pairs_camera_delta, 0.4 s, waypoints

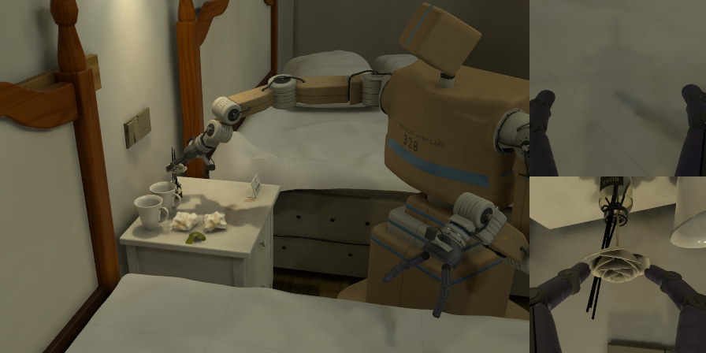R -298 -37 1862, -66 44 61, -53 31 -79, 55, tips 0 -36 146, 0 36 147. L 325 259 1214, -62 78 -9, -54 -34 77, 126, tips 0 75 146, 0 -74 147. Camera 855, -1 -91 -41

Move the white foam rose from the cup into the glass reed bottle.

R: position x=+20 y=-14 z=-17 grip=+36 thumb thumb_x=+0 thumb_y=-18 thumb_z=+1 index index_x=+0 index_y=+18 index_z=+0 | L: position x=+0 y=+0 z=+0
